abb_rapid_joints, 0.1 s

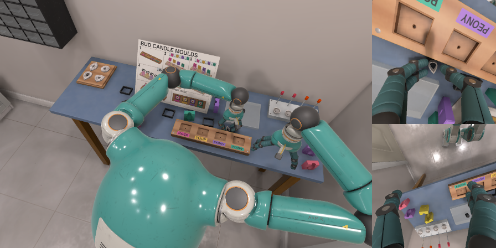R joints 130 103 -68 133 124 -101 -27, 332 -280 211, 0 0 -100, 0 100 0, 126, tips 0 -75 146, 12 74 147, -12 74 147. L joints 114 29 -72 88 -92 92 -149, 475 -64 31, 0 1 -100, -60 80 0, 23, tips 0 20 146, 12 -19 147, -12 -20 147. Torso joints 367. Base. Camera -142 -178 929, 48 28 -83, 53 -84 3
T_ROB_R: MoveAbsJ [129.7,103.5,-67.6,133.3,123.7,-100.5,-26.8], vmax, fine, tool0;
T_ROB_R: g_MoveTo 126.1;
T_ROB_R: Set_thumb [0.0,-74.9,145.6];
T_ROB_R: Set_index [11.5,73.6,146.7];
T_ROB_R: Set_middle [-11.5,73.6,146.7];
T_ROB_L: MoveAbsJ [114.1,28.5,-72.3,88.1,-92.0,92.1,-149.0], vmax, fine, tool0;
T_ROB_L: g_MoveTo 22.6;
T_ROB_L: Set_thumb [0.0,20.3,145.9];
T_ROB_L: Set_index [11.5,-19.2,146.9];
T_ROB_L: Set_middle [-11.5,-19.7,147.2];
Set_torso [366.5];
Set_base [0.0,0.0,0.0];

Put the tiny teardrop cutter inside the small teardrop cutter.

T_ROB_L: MoveAbsJ [113.3,28.3,-72.9,88.1,-92.8,91.3,-149.0], vmax, fine, tool0;
T_ROB_L: g_MoveTo 22.9;
T_ROB_L: Set_thumb [0.0,20.3,145.8];
T_ROB_L: Set_index [11.5,-19.7,146.9];
T_ROB_L: Set_middle [-11.5,-19.8,147.1];
Set_base [0.0,0.1,0.0];
